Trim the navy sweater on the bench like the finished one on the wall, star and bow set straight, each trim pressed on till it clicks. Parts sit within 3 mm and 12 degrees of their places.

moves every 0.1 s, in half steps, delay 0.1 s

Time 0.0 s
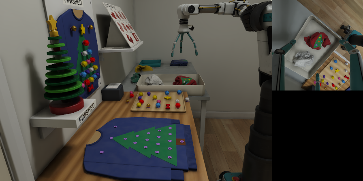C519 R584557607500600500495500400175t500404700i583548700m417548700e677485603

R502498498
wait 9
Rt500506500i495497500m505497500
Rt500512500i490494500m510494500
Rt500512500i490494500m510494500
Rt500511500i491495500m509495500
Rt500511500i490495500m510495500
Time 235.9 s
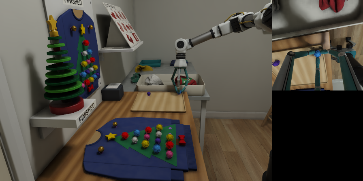C519 R566607552492597476565487425022t500482699i515509699m485509699e656506554

R500462494t500508498i489494496
R495440476500502502500
R485430443500504502500
R476438406500508500500
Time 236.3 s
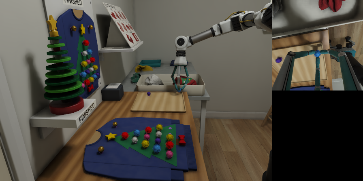C519 R566602551491597476565487425021t500483699i515509699m486508699e657505554

R467458380500510500500
R464478366500510500500
R462490360498510500500
R460494357498510500500
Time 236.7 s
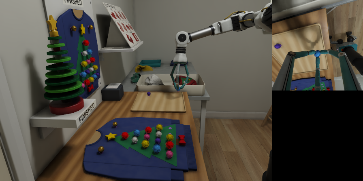C519 R561596532490597477561488422020t500484699i514508699m486508699e656505554

R460496357498512500500e444550497
R460498357498512500500e436550494
R462496358500512500500
R463498356500512500500
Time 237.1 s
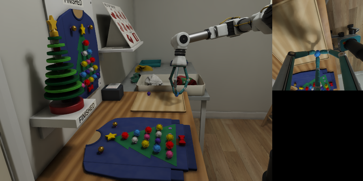C519 R554595509489597477556487418020t500484699i514508699m486508699e647513554

R463496356500512500500
R460498357500512500500
R462498358500512500500i489495496m510495497
R460496357500512500500
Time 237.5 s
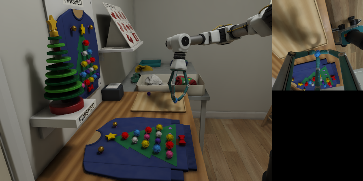C519 R547596486487597478550487414019t500484699i514508699m486508699e633524551

R460496357500512502500
R460496357500512502500
R462498358500512502500e392546435
R462498358500512500500e388540427
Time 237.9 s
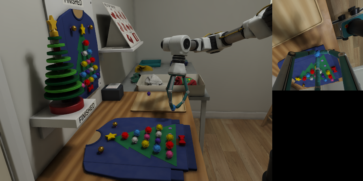C519 R540595463485597479544487411019t500484699i514509699m486508699e615534543

R462498358500512500500
R464500366500510500500
R469502382500510500500
R477506408500508502500
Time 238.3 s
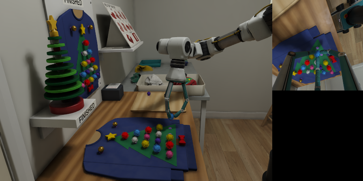C519 R535596443485597480539487409019t500484699i514509699m486508699e596541529

R486512435
R492514459
R497510480500502500500m511496497
hold
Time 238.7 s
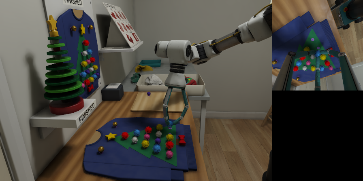C519 R531598431483597480535487407019t500484699i514509699m486508699e587544520

R500500496
hold
hold
R502516496
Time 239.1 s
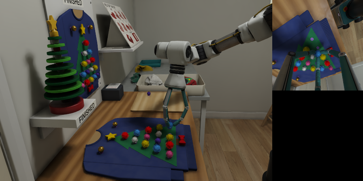C519 R531598430484597480535487407021t500484699i515509699m486510699e587545519

R502532496
R502538496
R502532498i488495497m511493496
R502522496
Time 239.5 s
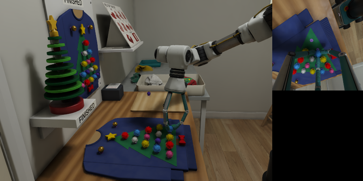C519 R531602429484597480535487407021t500483699i515509699m486510699e588546519

R502516498
hold
hold
hold
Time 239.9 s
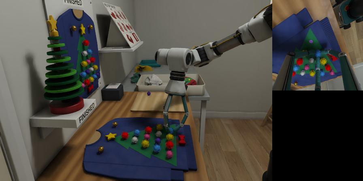C519 R531605429483597480535487407022t500483699i515510699m486510699e588548519

R500512496t500509497i485493495m513492495
R500518496t500515494i478488491m520487491
R500526498t500516494i477488491m521487491
R500530498i478487491m522487491
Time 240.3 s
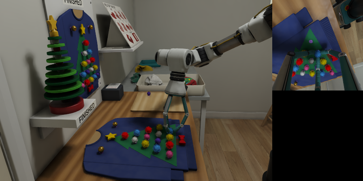C519 R531606429483597480535487407021t500483698i514510698m486509698e589548519

R500530498t500517495i480486492m521487492
hold
hold
R500516496
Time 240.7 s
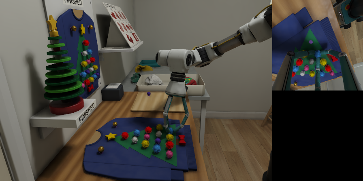C519 R531606429483596480535487407021t500483698i513510698m486509698e589548519

R500504496
R498496496
R500492496
R500492496
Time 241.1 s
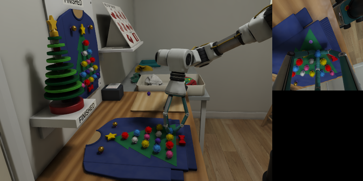C519 R531605429484597480535487407021t500483699i514509698m486509698e589548519

hold
hold
R500496498t500514496i484491494m515491495
R500494498t500505498i494497498m505497498
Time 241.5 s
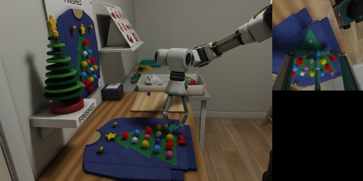C519 R531605429484597480535487407021t500482699i514509699m486508698e588548518

R500474502t500499500i501500500m499500500
R497454512t500499500i501501500m499501500
R495442546t500499500i501501500m498501500
R493448582t500496500i504502500m495503500
R489464616t500495501i505502501m495503501
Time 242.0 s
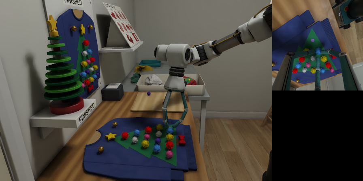C519 R530600432483597480535487407024t500481699i515510699m485509698e588545520

R488478634m496502501
R486490641
R485496643i501500500
R485498643m499500500
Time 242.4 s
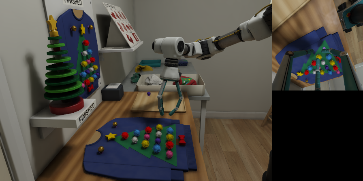C519 R528595452484597480535487407034t500476700i520512700m480512699e598540532

R485498643e573462554
R485496643
R486496641
R486498641
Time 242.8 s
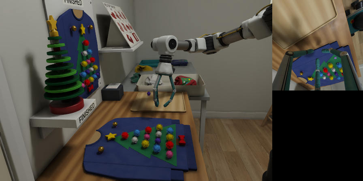C519 R526595476484597480535487407035t500476700i521512700m479512699e610534541

R486498641
R485498643500498502500
R487498644
R487496644
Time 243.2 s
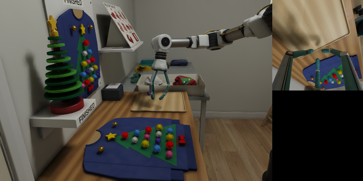C519 R523595500484597480535487407035t500476700i521512700m479512699e618529546

R485496643502500500500
R485496643
R486498641
R486502641
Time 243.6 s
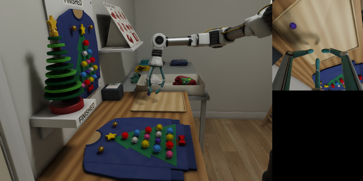C519 R520595524484597480536486408035t500476700i521512700m479512699e621527547

R488506638
R489520618
R493532592
R497542558
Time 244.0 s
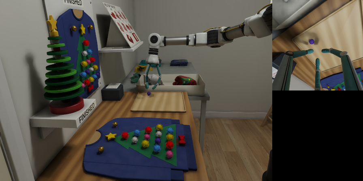C519 R518597547484597479536486408035t500476700i521512700m479512699e618526547

R498540528
R502528508
R502514500
hold
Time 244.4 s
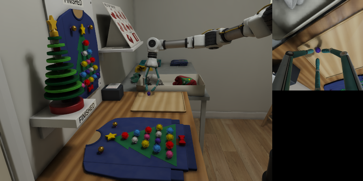C519 R517604554484597480536487408035t500476700i521512700m479512699e615528545

hold
hold
hold
R504508496t500503499i498499499m502499499
R506520496t500507498i492496498m507496498
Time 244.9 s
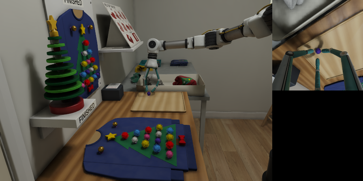C519 R517604554484597480536487408035t500476700i521512700m479512699e615529545

R506522496t500505500i496498500m503498500
R504516496t500503501i498499501m506497501
Rt500503501i498499501m501499501
Rt500505500i497498500m503498500
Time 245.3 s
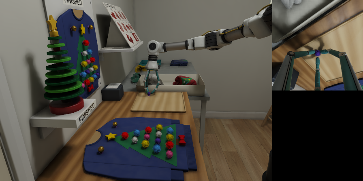C519 R517608554484597480536487408024t500482699i516509699m484509699e616530545

Ri496497500m499500500
Rt500503499i496497499m504498499
Rt500506497i491494496m510494496
Ri493495497m509495497
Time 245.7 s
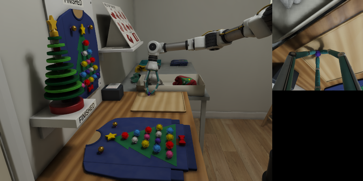C519 R517608554484597480536487408020t500485700i514509700m485509699e616530545

R502484496
R502462494t500505499
R505438476
R509426446
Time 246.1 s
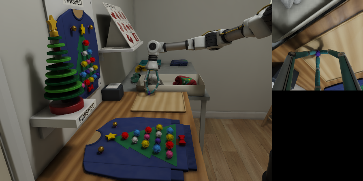C519 R517607554484597480536487408018t500485699i513508699m487508699e616529545

R513434411t500506498i492496497
R517454383
R520474365
R523488357i492495497m508495497
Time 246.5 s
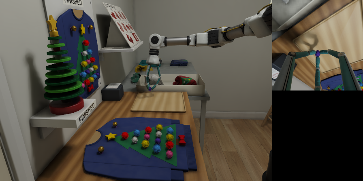C519 R519597543483597481536488407017t500486699i513508699m487508699e620526547

R523494355
R523496353m509495497
R523496353t500506498
R521498353i491495497
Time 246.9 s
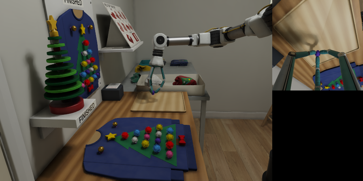C519 R522595520483597481536488407017t500486699i513508699m487507698e622527548

R523498355
R523498355
R523498355m509495497
R521498355t500506498i490494496e457520477
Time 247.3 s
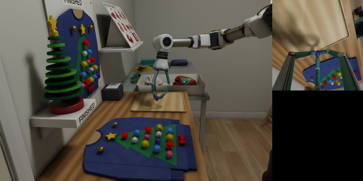C519 R526595496483597481536488407016t500486698i513508699m488507698e619530546

R521498355
R521496355498502500500
R523498355
R523498355
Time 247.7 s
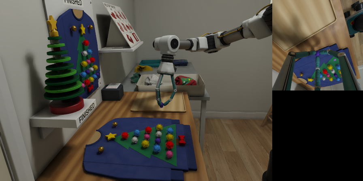C519 R529596473483597481535487407016t500486698i512508699m488507698e610534541

R520500365
R517504381
R513510409
R512518437
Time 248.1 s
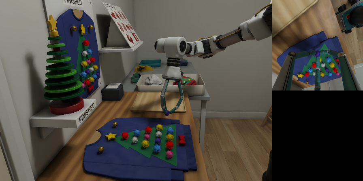C519 R532596450483597480535487407016t500486698i512508699m488507698e599540532

R508518462
R505512480
hold
Rt500506499m510494497
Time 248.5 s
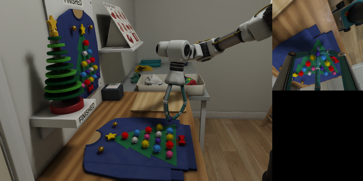C519 R533599443483597480535487407016t500486698i512508699m488507698e596543528

hold
hold
hold
R500498498502500500500
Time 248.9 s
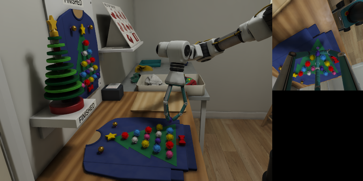C519 R533599442483597480535487407016t500486699i512508699m488507699e596543528

R502508498
R502526496
R502536496
R502534496
